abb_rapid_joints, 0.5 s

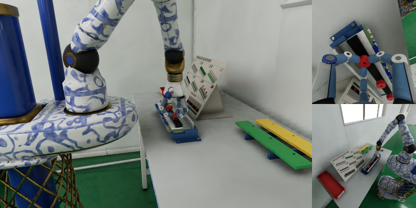R joints 32 38 49 133 -57 33 -58, 389 64 78, 1 1 -100, -49 87 1, 23, tips 0 -19 131, 17 9 132, -19 9 132. Torso joints 576. Base. Camera 176 -765 406, 15 94 -30, 98 -17 -4
MoveAbsJ [32.3,38.1,49.0,132.5,-56.6,33.0,-58.2], vmax, fine, tool0;
g_MoveTo 23.3;
Set_thumb [0.0,-18.7,131.5];
Set_index [17.3,9.5,131.6];
Set_middle [-18.5,8.8,132.2];
Set_torso [576.1];
Set_base [0.0,0.0,0.0];

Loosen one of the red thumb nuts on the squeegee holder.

MoveAbsJ [40.2,45.9,59.7,132.0,-65.6,42.0,-114.7], vmax, fine, tool0;
g_MoveTo 8.6;
Set_thumb [0.0,-9.3,125.5];
Set_index [3.9,2.7,122.6];
Set_middle [-1.9,4.6,121.3];
Set_base [0.0,-0.1,0.0];
